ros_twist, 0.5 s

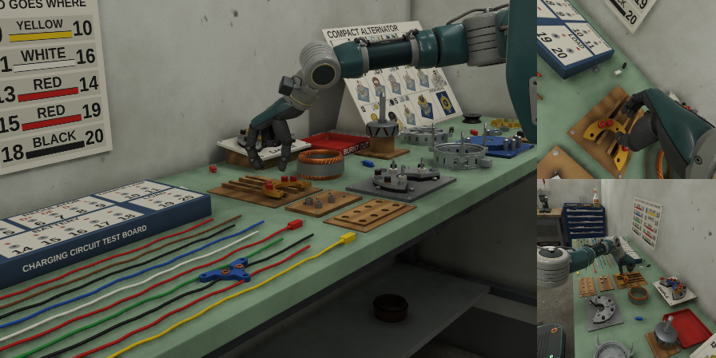R 668 -100 57, 0 0 -100, 97 23 0, 36, tips 15 21 124, 23 72 125, 6 72 125, -10 40 66, -21 39 60. Base. Camera -178 815 368, 66 -71 -27, -74 -67 -4

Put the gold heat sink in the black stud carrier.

twist: {linear: {x: -0.001, y: 0.003, z: -0.034}, angular: {x: 0.00, y: 0.00, z: 0.00}}
gripper: {position: 0.036}
thumb: {thumb_x: 0.000, thumb_y: 0.000, thumb_z: 0.000}
index: {index_x: 0.000, index_y: 0.000, index_z: 0.000}
middle: {middle_x: 0.000, middle_y: 0.000, middle_z: 0.000}
ring: {ring_x: 0.000, ring_y: 0.000, ring_z: 0.000}
little: {little_x: 0.000, little_y: 0.000, little_z: 0.000}
cmd_vel: {linear: {x: 0.000, y: 0.000}, angular: {z: 0.000}}
